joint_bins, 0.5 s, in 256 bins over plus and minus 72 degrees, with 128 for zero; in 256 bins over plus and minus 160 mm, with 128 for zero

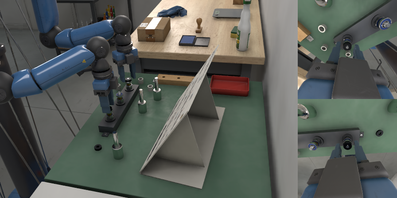R joints -37 -1 107 0 -106 33, 356 -6 92, 0 0 -100, 8 -100 0, 40. L joints 0 -11 117 0 -106 -45, 363 214 92, 0 0 -100, -71 -70 0, 40. Torso joints 761. Base. Camera 743 -810 669, -23 81 -54, 97 24 -7

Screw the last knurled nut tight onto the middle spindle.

128 128 129 128 127 34 110 128 128 129 128 127 210 108 128 128 128 128
